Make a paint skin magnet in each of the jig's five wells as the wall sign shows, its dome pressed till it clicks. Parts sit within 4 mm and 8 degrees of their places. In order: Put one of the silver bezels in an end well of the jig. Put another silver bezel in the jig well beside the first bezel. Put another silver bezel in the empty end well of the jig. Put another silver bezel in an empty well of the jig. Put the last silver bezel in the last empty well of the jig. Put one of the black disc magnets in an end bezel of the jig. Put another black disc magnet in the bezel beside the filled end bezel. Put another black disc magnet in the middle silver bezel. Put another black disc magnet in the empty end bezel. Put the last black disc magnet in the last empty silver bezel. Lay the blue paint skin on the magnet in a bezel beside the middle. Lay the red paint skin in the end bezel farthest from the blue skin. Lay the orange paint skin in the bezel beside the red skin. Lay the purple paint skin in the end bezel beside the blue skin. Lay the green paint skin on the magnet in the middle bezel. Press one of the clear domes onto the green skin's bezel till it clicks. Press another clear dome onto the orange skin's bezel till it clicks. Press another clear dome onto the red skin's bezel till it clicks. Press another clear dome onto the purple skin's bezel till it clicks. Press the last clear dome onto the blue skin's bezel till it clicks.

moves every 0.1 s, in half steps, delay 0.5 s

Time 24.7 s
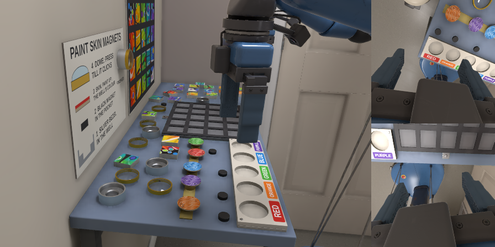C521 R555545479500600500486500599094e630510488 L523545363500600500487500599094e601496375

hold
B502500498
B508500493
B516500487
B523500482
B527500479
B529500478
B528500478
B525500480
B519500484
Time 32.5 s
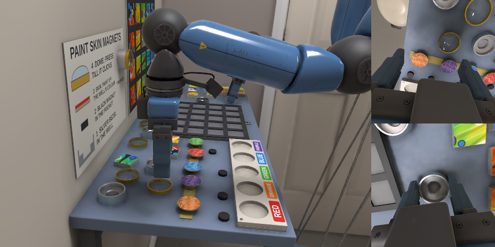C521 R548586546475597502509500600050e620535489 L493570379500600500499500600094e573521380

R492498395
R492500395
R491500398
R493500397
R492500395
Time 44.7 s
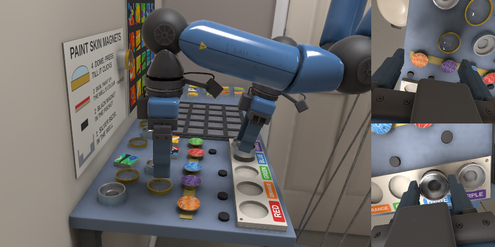C521 R539581423475597502509500600050e609534478 L493570379500600500499500600094e573521380

R500516500
R500512500
R500508500
hold
hold
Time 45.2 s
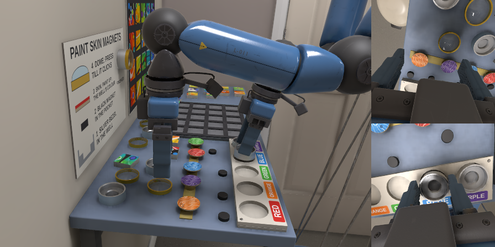C521 R539583423475597502509500600050e609534478 L493570379500600500499500600094e573521380

R502500499500500500510
R502500499500500500508
hold
hold
hold
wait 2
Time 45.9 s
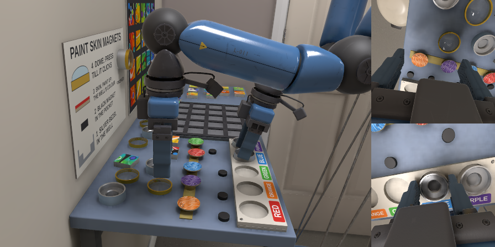C521 R539585423475597502509500600050e609534479 L493570379500600500499500600094e573521380

hold
R501488502 L485498501500502506469
R501474508 L466496501501504515500
R503460527 L442496503501506523500
R504452551 L423500504502508531500
R506466574 L415508505501508535500
R508484592 L415520505499508536500
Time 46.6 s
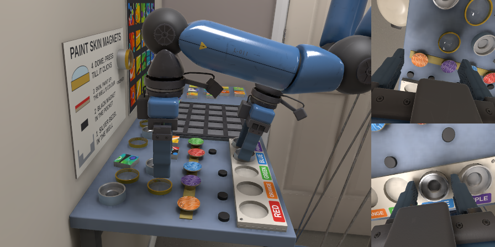C521 R539584423475597502509500600058e609534479 L492570379498600500499500600094e572521380

R508496599 L434540503499506530500
R510500598 L459554503501504521500
R510500598 L479546501502504512500
R510500598 L494528500500502506500
R510500598 L499514498
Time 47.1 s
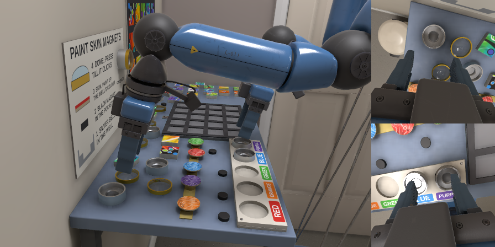C521 R541575439475597502509501600058e616535486 L472572380471596502506500600063e569519380

R509500596
R507500597
R508500592
R505500578
R504500564
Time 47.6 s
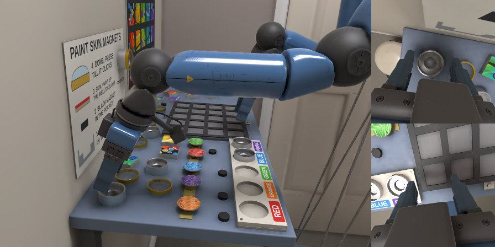C521 R543575466475597501509501600058e631535493 L466582380462592503509500600063e568518380

R502500544
R503500527
R502500512
hold
hold
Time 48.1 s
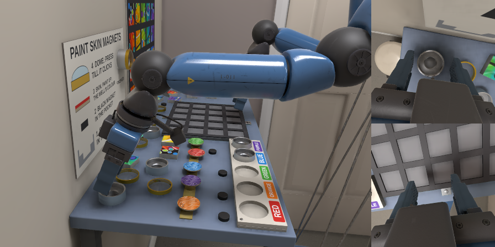C521 R545575489475597501509501600058e638534490 L466582380461592503509500600063e568518380

L500506500
L500516500
L500522500
L502522499
L502518499
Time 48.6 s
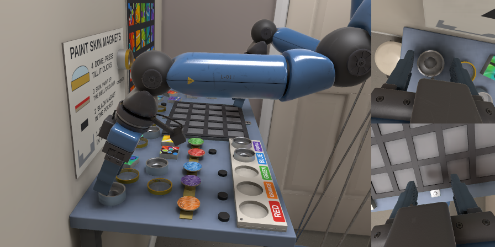C521 R545575492475597502509500600058e638534489 L466582380461592503509500600063e568518380

L500510500
L500504500
hold
L502500499502500499482
hold
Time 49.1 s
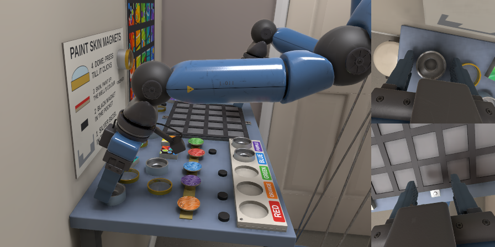C521 R545575492475597502509500600058e638534489 L466587380461592503509500600063e567518380

hold
hold
hold
hold
hold
